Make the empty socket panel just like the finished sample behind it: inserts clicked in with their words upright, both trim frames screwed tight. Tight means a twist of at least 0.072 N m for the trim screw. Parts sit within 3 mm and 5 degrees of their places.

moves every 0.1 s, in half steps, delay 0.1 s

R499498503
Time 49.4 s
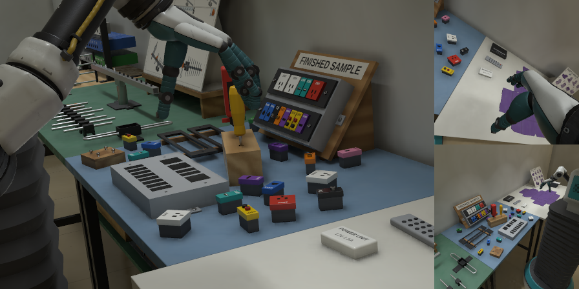C515 R496548487500600500598500520096t515488623i521606624m504606625r487607622l472604602e435541426

R499492503
R499480503e497480495
R499470503e497468495
R499470503e494466494
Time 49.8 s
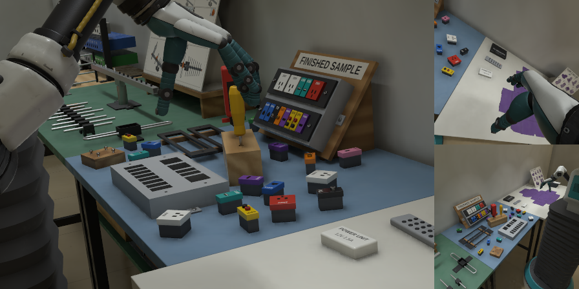C515 R495545487500600500598500520096t515488623i521606624m504606625r487607622l472604602e435540426

R498486504e492480495
hold
hold
hold
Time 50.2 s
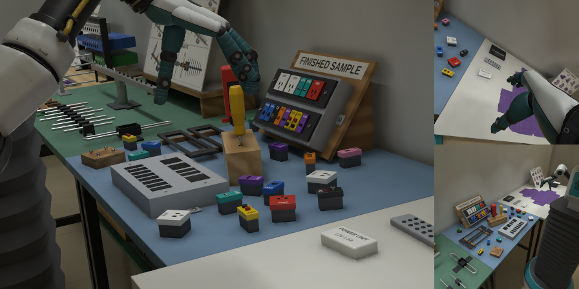C515 R495543487500600500598500520096t515488623i521606624m504606625r487607622l472604602e435536426

hold
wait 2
R499498505503500501500
R496498509504500502500
R492500514508502505500
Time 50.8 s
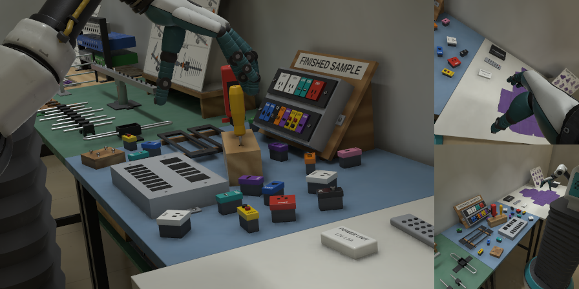C515 R495543488500600501598500520096t515488623i521606624m504606625r487607622l472604602e435536426

R491500520513502506500
R488502523517502509500
R484502528521504511500
R480500533524506513500
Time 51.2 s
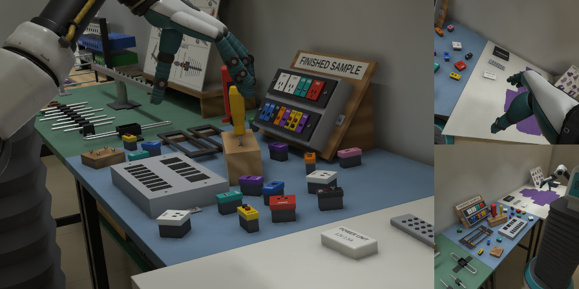C515 R493544492495599511598503519096t515488623i521606624m504606625r487607622l472604602e434537426

R477498535528506516500
R474496539530508519500
R472496543535510523500
R471490545539510526500
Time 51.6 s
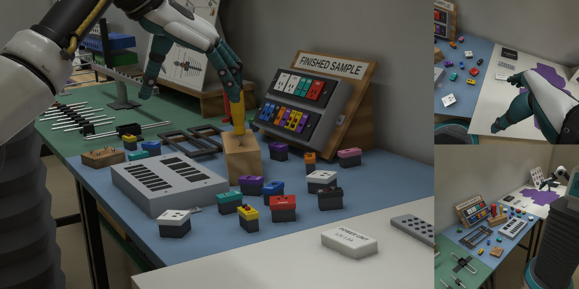C515 R488544499484594531598512515096t515488623i521606624m504606625r487607622l472604602e432538427

R469486545542512531500
R467480546544514534500
R467474546547518539500
R469468545549518545500
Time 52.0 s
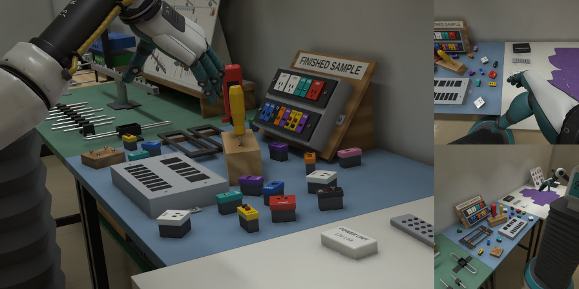C515 R481540509469575558595529512096t515488623i521606624m504606625r487607622l472604602e429539426

R471462541549520550500
R475454536552522555500
R481448530553524561500
R490444522553524568500
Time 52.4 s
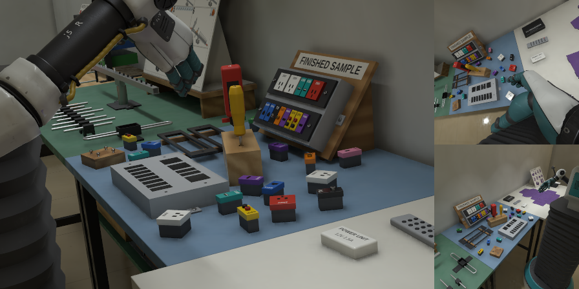C515 R475531518460536584581557514096t515488623i521606624m504606625r487607622l472604602e425541427

R498440515553524573500
R509436506557526578500
R522434498561528582500
R541434487564532587500
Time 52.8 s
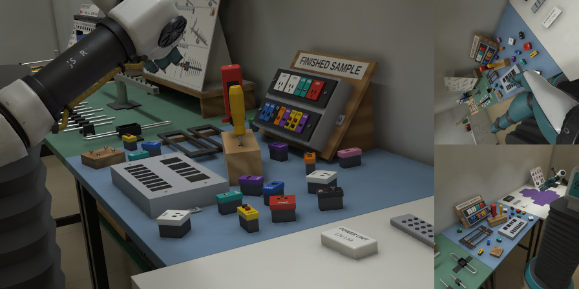C515 R476516520472481594547583531096t515488623i521606624m504606625r487607622l472604602e420543427

R557442478566536582500
R566454467562538572500
R569470460556540562500
R570482453552544555500
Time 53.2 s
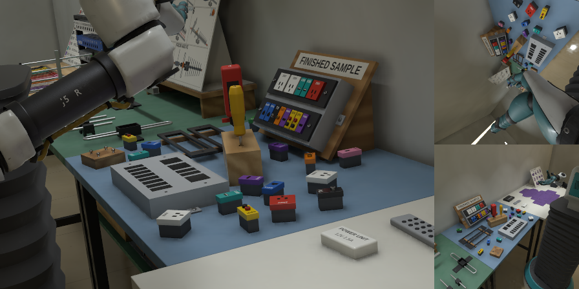C515 R489504514517438577512579561096t515488623i521606624m504606625r487607622l472604602e413546428

R569496444550546552500
R566510435550546552500
R563524427548544553500
R556538419549546554500
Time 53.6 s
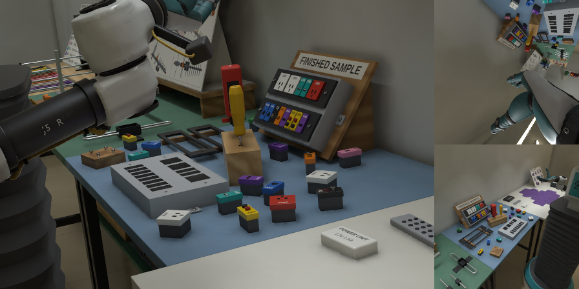C515 R505504500561432541508557582096t515488623i521606624m504606625r487607622l472604602e405547429

R549554414549548554500
R539568411548548553500
R529582408546548554500
R516594406545550555500
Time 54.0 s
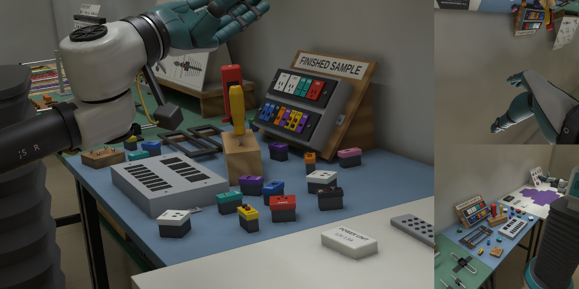C515 R516517479589455496520531593096t515488623i521606624m504606625r487607622l472604602e396548430

R499600409544550553500
R487602412541552552500
R477594420535552547500
R473580428527550540500
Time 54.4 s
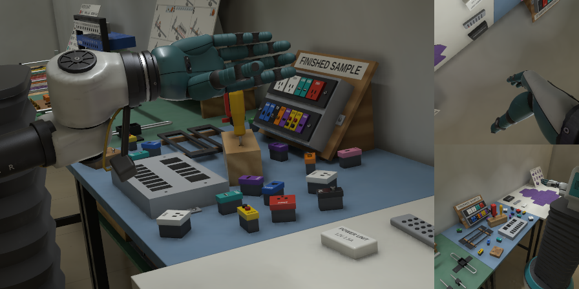C515 R515540459590496457543515589096t515488623i521606624m504606625r487607622l472604602e389549432

R471556440518546534500
R473532448509542527500
R478514460503538524500
R484500470502534522500
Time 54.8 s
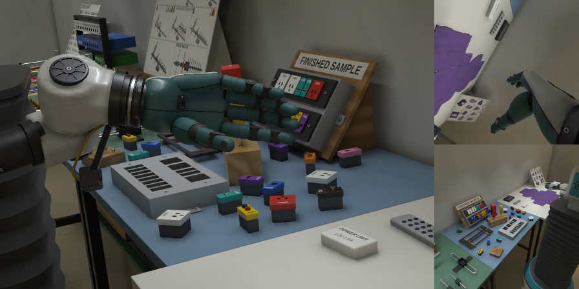C515 R509552445571522433565517574096t515488623i521606624m504606625r487607622l472604602e388551436

R487496482509532523500
R490498495519532519500
R494504506531534516500
R498508520543534514500
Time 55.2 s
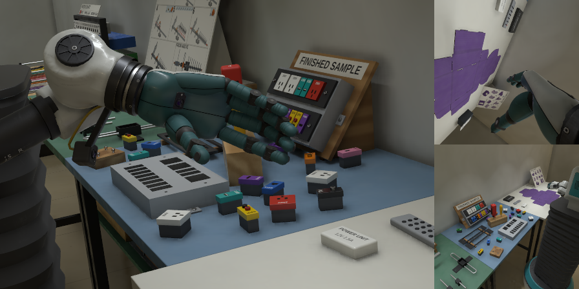C515 R505554441550538422577521560096t515488623i521606624m504606625r487607622l472604602e395557446

R503510536552534513500
R506508548557534513500
R507506559557532513500
R506500564552528513500
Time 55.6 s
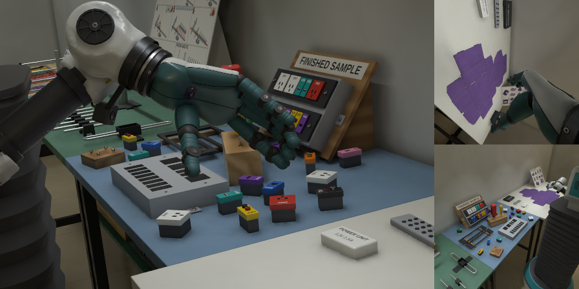C515 R505557448528568433589509546096t515488623i521606624m504606625r487607622l472604602e408561459

R504496568548524513500
R505490570545520513500
R506486571542516512500
R506482569538514509500
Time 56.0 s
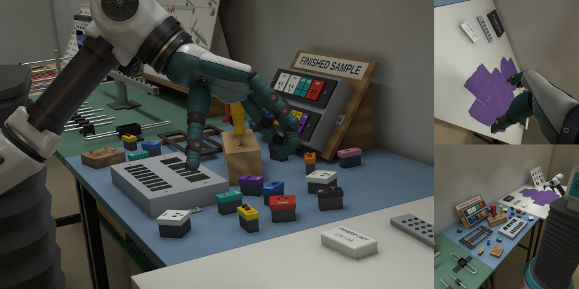C515 R505557463511589456594504533096t515488623i521606624m504606625r487607622l472604602e419562472

R509480565536512509500
R512480563532510506500
R515478559529510506500
R514478554526508505500
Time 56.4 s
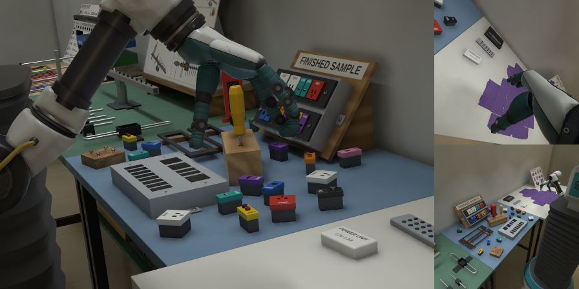C515 R507555476503598478597502526096t515488623i521606624m504606625r487607622l472604602e427560481

R516478549523506503500
R514480543520506502500
R513482537517506501500
R509484530514504501500
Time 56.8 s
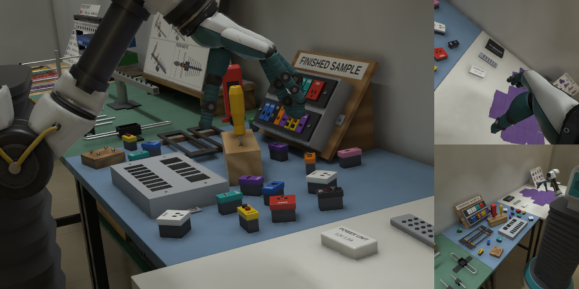C515 R510551486500600494598501521096t515488623i521606624m504606625r487607622l472604602e432558487

R506488522509502499500
R502492515504502500500
R501496509503500501500
hold
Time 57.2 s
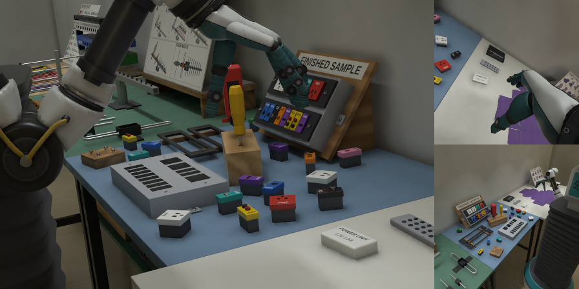C515 R511549490500600500598500520096t515488623i521606624m504606625r487607622l472604602e434557489

hold
R498496501
hold
hold
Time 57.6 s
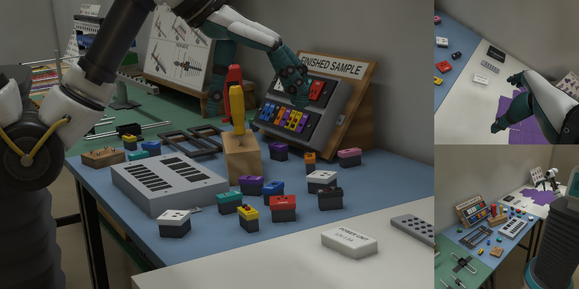C515 R512549490500600500598500520096t515488623i521606624m504606625r487607622l472604602e434557488

hold
R498496504
R496494505
hold
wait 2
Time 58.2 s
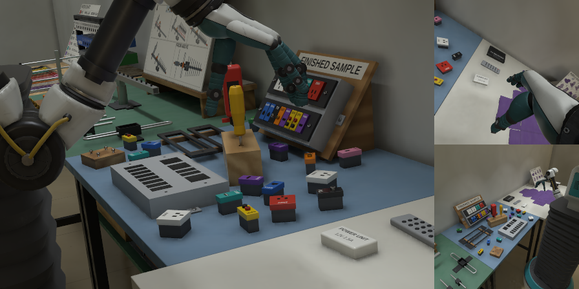C515 R511549491500600500598500520096t515488623i521606624m504606625r487607622l472604602e434557489

B500501501
B500504509
B499510524
B498518540
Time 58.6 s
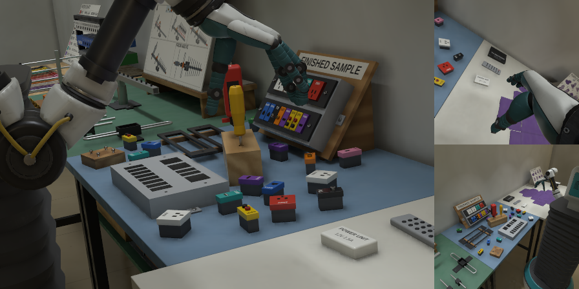C515 R512549496500600500597500523096t515488623i521606624m504606625r487607622l472604602e434557493

B498524552
B498528561
B497531567
B496532570
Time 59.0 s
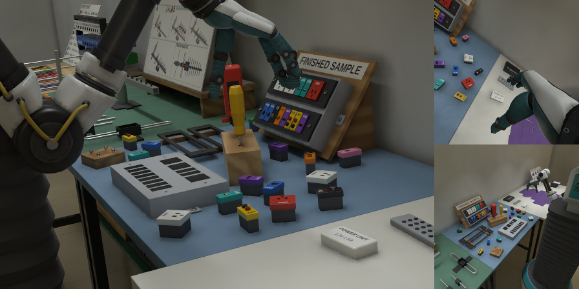C515 R511549525500600500593500538096t515488623i521606624m504606625r487607622l472604602e435556508

B497530567
B497527561
B498523552
B498518539
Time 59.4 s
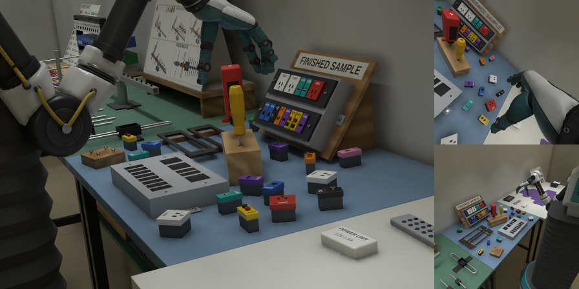C515 R503549564500600500583500556096t515488623i521606624m504606625r487607622l472604602e433557532

B499511523
B500505511
B502505512
B504510525
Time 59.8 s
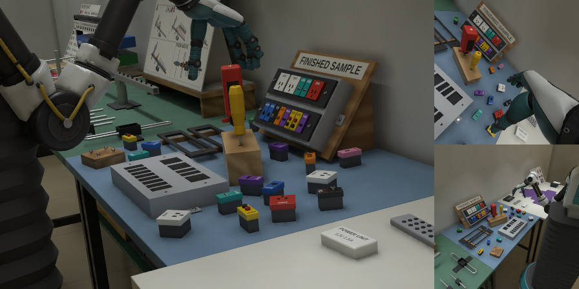C515 R500549573500600500579500561096t515488623i521606624m504606625r487607622l472604602e431557538

B507517540
B509523553
B510528564
B511530570
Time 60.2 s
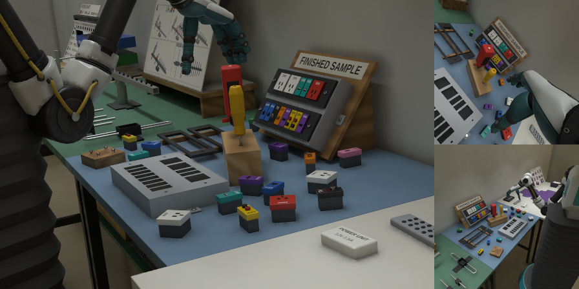C515 R492549601500600500569500572096t515488623i521606624m504606625r487607622l472604602e428556557

B511530569
B510529567
B509526561
B508521550
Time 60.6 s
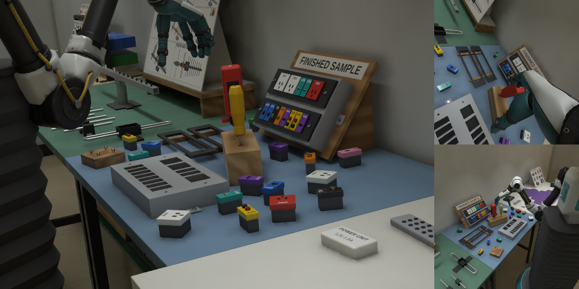C515 R474549635500600500553501585096t515488623i521606624m504606625r487607622l472604602e422557578

B506515537
B503509521
hold
hold
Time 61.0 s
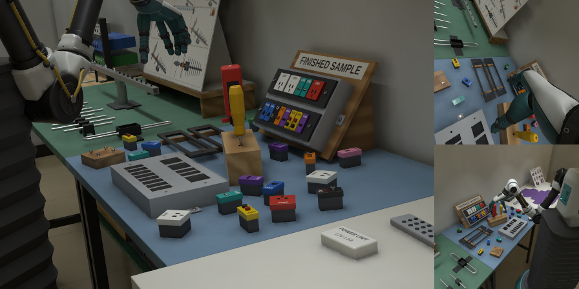C515 R466549647500600499547501588096t515488623i521606624m504606625r487607622l472604602e419557586

hold
hold
hold
hold
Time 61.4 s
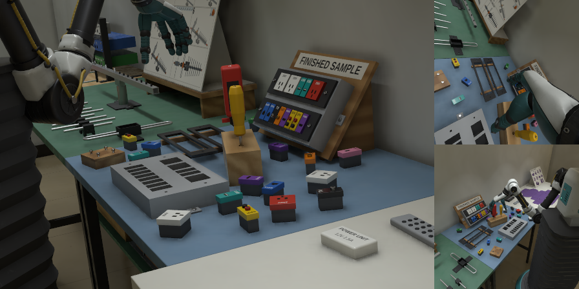C515 R467549646500600500547500588096t515488623i521606624m504606625r487607622l472604602e419557586

hold
hold
hold
hold
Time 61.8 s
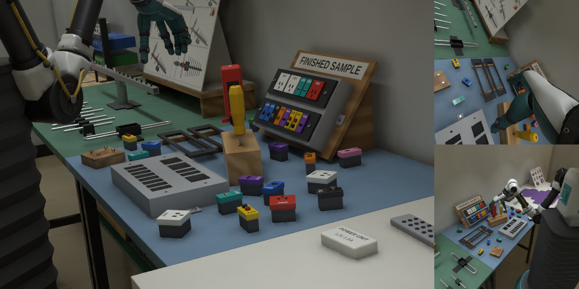C515 R467549646500600500547500588096t515488623i521606624m504606625r487607622l472604602e419557586

Ri501500500r500494501l500499501
Ri502500500m501500500r500467498l502482507
Rm502500500r502439474l505451500
Ri502500500r502446453l507438474
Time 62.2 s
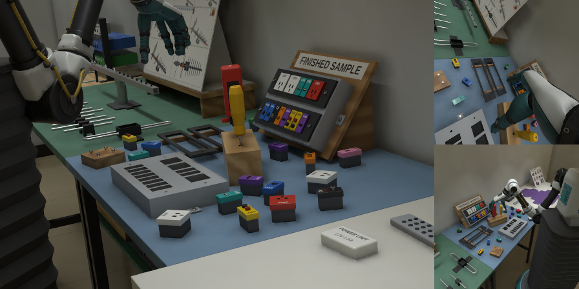C515 R467549646500600500547500588096t515488623i523605624m505606625r486568617l473580609e418557586

Rr504472453l505458452
Rr502494475l503486463
Rr500499492l500502483
Rr500500494l501501494
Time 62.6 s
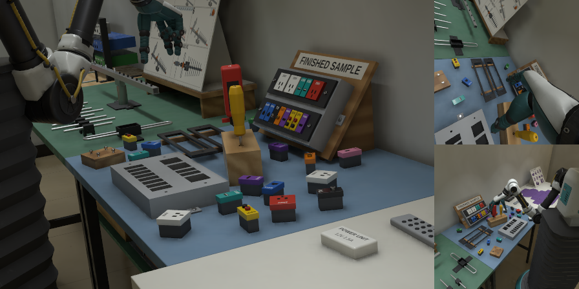C515 R467549646500600500547500588096t515488623i524605624m506606625r490540571l478539563e418557586

R503496498500504500500t500510501i500486501m500489500
R518496491500514500500t500512501i500485501m500488500
R544498480500530500500t500514501i500488500m500488500
R577498465500550500500t500512500i500489500m500488500
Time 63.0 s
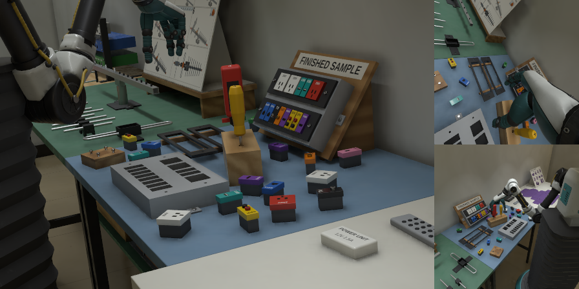C515 R471549645499600500556501583077t515500624i524590625m506594625r490540566l479539560e422557584

R600498453500566500500t500512500i500488500m500488500
R613496448499574498500t500512500i500488500m500488500
R615496447499576498500t500511500i500488500m500488500
R616496449501578497500t500510500i500495500m500488500
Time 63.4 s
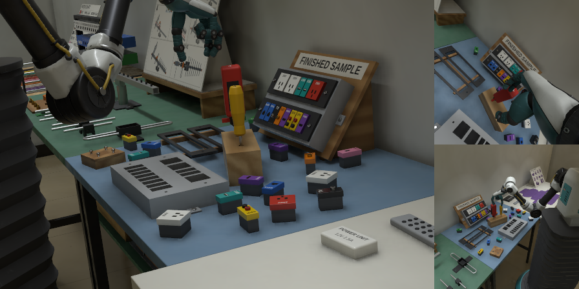C515 R493549634499600500588501547047t515515625i524575626m506579625r490540566l479539560e439554575

R616496449501576497500t500508500i500496500m500495500
R616496449499578498500t500503500i500498500m500496500
R609502441499576498500t500499500i500499500m500499500
R593516430499576498500t500505499i499496499m500495499r500500499l500500499
